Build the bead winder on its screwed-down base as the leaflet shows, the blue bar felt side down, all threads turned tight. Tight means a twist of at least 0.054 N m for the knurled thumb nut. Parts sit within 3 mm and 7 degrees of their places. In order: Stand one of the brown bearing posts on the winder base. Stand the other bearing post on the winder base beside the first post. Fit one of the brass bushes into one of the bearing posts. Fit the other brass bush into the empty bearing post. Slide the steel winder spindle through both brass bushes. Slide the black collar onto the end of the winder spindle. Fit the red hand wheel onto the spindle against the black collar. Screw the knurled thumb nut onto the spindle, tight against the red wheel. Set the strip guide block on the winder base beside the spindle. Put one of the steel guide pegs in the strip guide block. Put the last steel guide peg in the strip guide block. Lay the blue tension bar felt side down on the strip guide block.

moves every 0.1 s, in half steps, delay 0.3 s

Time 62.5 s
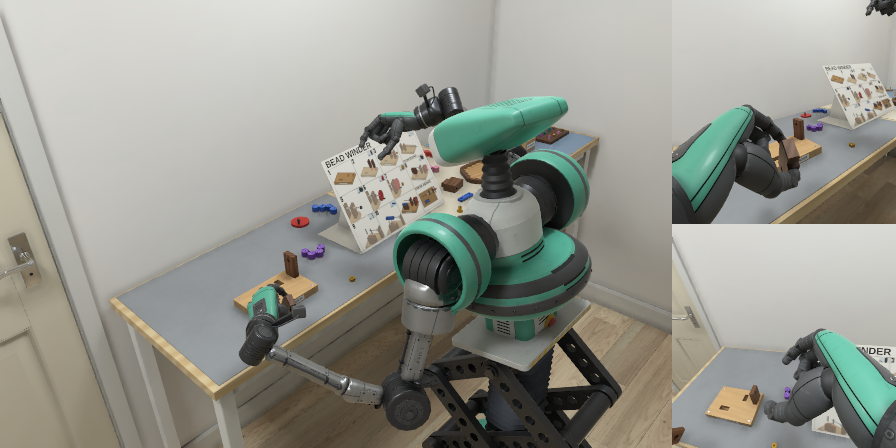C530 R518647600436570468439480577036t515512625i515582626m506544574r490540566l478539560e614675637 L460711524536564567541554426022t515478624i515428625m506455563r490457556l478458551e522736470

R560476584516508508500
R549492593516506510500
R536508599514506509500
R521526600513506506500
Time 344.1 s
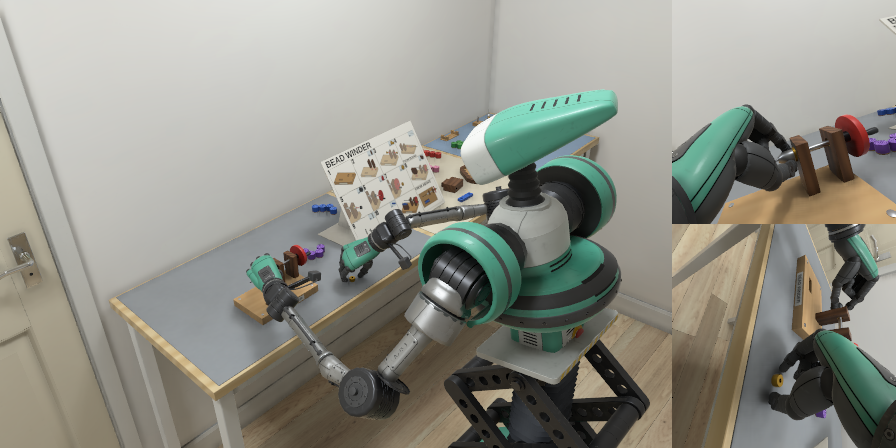C530 R500742592485589544406501465017t514524625i515567625m506543574r490540567l479539560e606705614 L444724581494561579549571449003t516467624i516442626m507455563r490457555l478458551e503722462

Rt501505500i500495500
Rt501505500i501494500
Rt501505500i501493500
Rt501501499
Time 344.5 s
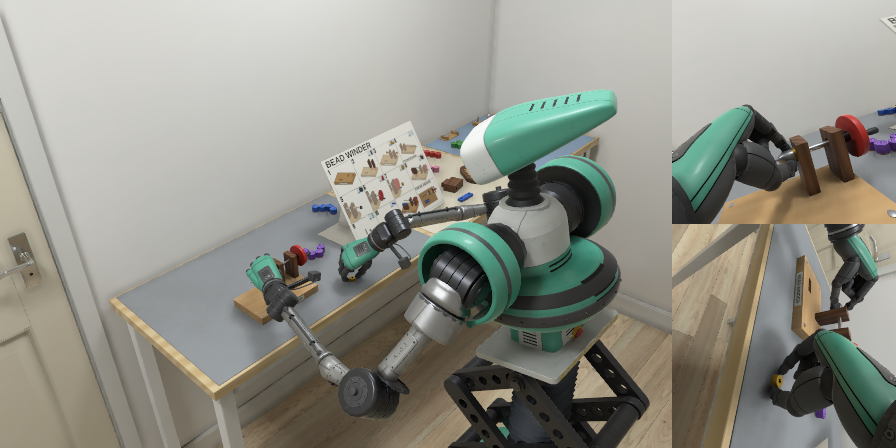C530 R499742592485589544406501465009t514530624i515564626m506543574r490540567l479539560e606705614 L444724581494561579549571449003t516467624i516442626m507455563r490457555l478458551e503722462

Rt501505498i501493497m500500499r500500499l500500499
Rt502510497i502489496m500500497r500500497l500500497
Rt501511497l501500497
Rt501510498m500500497r500500497
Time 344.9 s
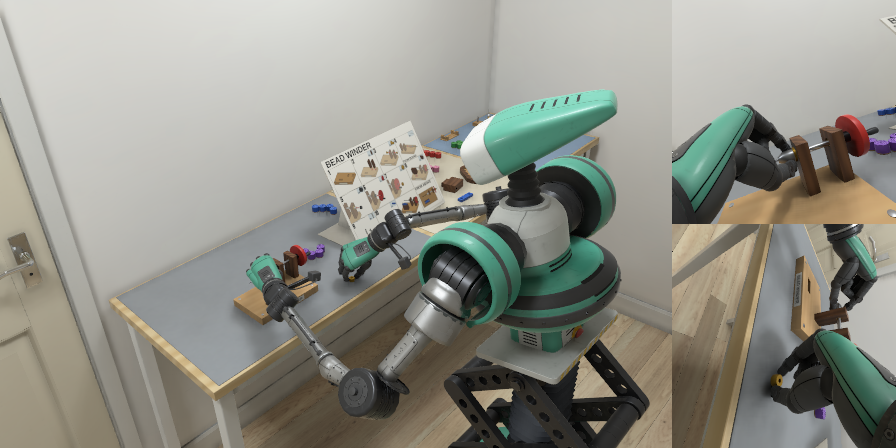C530 R499742592484589544406500465006t514532625i515561627m506543574r490540567l479539560e606705614 L444724581494561579549571449003t516467624i516442626m507455563r490457555l478458551e503722461

Rm500500497r500500497l501501497
Rm500500497r500500497
Rm500500497r500500497
R501500502m500500497r500500497l500500498
